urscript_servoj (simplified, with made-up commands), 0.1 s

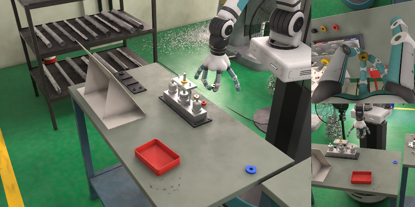R joints -24 11 126 -3 41 -20, 444 164 185, 3 -2 -100, 69 72 1, 22, tips 0 -19 146, 94 -30 143, 12 16 146, -11 15 146, -93 -30 143. Torso joints 752. Base. Camera 905 1274 857, -16 -83 -54, -98 21 -3
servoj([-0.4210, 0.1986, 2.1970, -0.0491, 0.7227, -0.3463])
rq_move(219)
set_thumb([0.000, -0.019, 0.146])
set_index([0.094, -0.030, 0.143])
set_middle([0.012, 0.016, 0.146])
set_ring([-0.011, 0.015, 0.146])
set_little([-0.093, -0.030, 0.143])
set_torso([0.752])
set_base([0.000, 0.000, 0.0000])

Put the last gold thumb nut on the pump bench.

servoj([-0.4671, 0.3028, 2.2176, -0.0322, 0.6096, -0.1096])
rq_move(243)
set_thumb([0.000, -0.014, 0.144])
set_index([0.093, -0.030, 0.143])
set_middle([0.009, 0.011, 0.144])
set_ring([-0.009, 0.013, 0.145])
set_little([-0.094, -0.031, 0.142])
set_base([0.000, 0.000, 0.0001])
